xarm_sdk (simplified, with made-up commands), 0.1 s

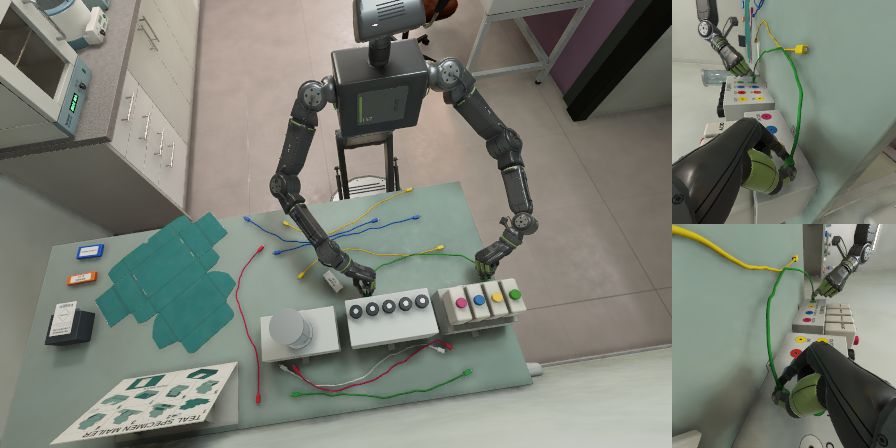R 630 -138 52, 72 2 -70, -4 100 -1, 1, tips 16 35 125, 16 58 126, 6 45 63, -10 43 56, -22 42 51. L 634 285 54, 70 -5 -72, 9 100 2, 1, tips 16 -36 124, 16 -58 126, 6 -45 63, -10 -43 56, -22 -42 51. Base. Camera 867 -200 1175, -42 -1 -91, 14 99 -7
right.set_servo_cartesian([630.3, -138.5, 51.6, -179.5, 45.7, -177.4])
right.set_gripper_position(9)
right.move_thumb(15.6, 35.3, 124.5)
right.move_index(15.7, 58.0, 125.7)
right.move_middle(6.3, 44.7, 62.5)
right.move_ring(-10.0, 42.8, 56.1)
right.move_little(-22.0, 41.6, 50.7)
left.set_servo_cartesian([633.8, 285.0, 53.6, 178.3, 44.2, 173.5])
left.set_gripper_position(9)
left.move_thumb(16.5, -35.7, 124.0)
left.move_index(15.7, -58.3, 126.0)
left.move_middle(6.4, -45.2, 62.8)
left.move_ring(-10.4, -43.1, 55.7)
left.move_little(-22.2, -42.4, 50.8)
base.move(0.0, 0.0, 0.0)

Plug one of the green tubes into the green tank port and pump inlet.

right.set_servo_cartesian([635.4, -138.9, 51.9, -179.5, 45.8, -177.5])
right.set_gripper_position(0)
right.move_thumb(16.7, 50.0, 119.4)
right.move_index(18.2, 43.3, 120.3)
right.move_middle(6.2, 44.9, 63.3)
right.move_ring(-10.1, 43.0, 56.1)
right.move_little(-21.5, 41.7, 51.0)
left.set_servo_cartesian([639.8, 285.8, 54.2, 178.2, 44.3, 173.6])
left.set_gripper_position(0)
left.move_thumb(16.5, -50.2, 119.0)
left.move_index(18.7, -42.8, 120.0)
left.move_middle(6.4, -45.2, 63.0)
left.move_ring(-10.6, -42.5, 55.7)
left.move_little(-21.8, -42.4, 50.9)
